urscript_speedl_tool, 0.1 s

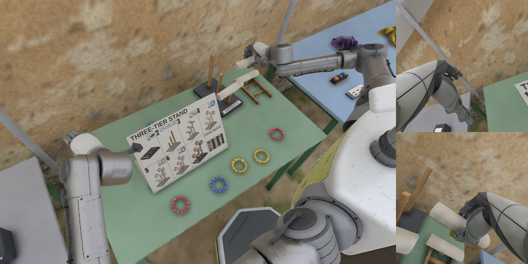R 300 821 1005, -14 94 30, -50 -33 80, 34, tips 14 23 134, 25 73 136, 7 74 135, -11 74 131. L -300 661 365, -29 93 24, 71 37 -60, 104, tips 9 10 133, 25 -112 135, 6 -113 135, -11 -113 131. Base. Camera 1038, 3 83 56, 100 -4 0

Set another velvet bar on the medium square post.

speedl(in_tool([0.191, 0.051, -0.045, 0.16, -0.10, -0.15]), a=5) # right
rq_move(207) # right
set_thumb([-0.010, 0.000, 0.010]) # right
set_index([0.000, 0.000, 0.000]) # right
set_middle([0.000, 0.000, 0.000]) # right
set_ring([0.000, 0.000, 0.000]) # right
speedl(in_tool([0.000, 0.000, 0.000, 0.00, 0.00, 0.00]), a=5) # left
rq_move(0) # left
set_thumb([0.000, 0.000, 0.000]) # left
set_index([0.000, 0.000, 0.000]) # left
set_middle([0.000, 0.000, 0.000]) # left
set_ring([0.000, 0.000, 0.000]) # left
set_base([0.000, 0.000, 0.00])
